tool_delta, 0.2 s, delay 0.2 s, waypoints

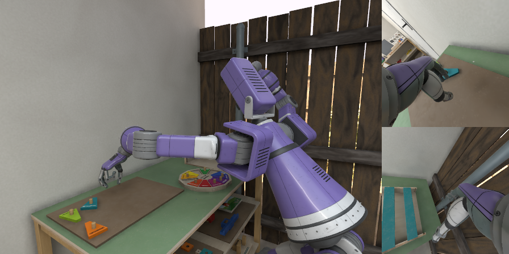R 350 33 1416, 0 100 0, -21 0 98, 96, tips 15 -12 123, 21 106 124, 4 106 125, -13 107 122. L -362 380 912, 1 100 0, 85 0 53, 39, tips 14 -20 125, 23 -74 125, 6 -73 126, -10 -40 66. Base. Camera 469, 0 14 99, 100 2 0

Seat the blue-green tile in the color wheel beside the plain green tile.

R501500500t500500500i500500500m500500500r500500500 L493414511500500478499t500500500i500499500m500501500r500500499 B500500500
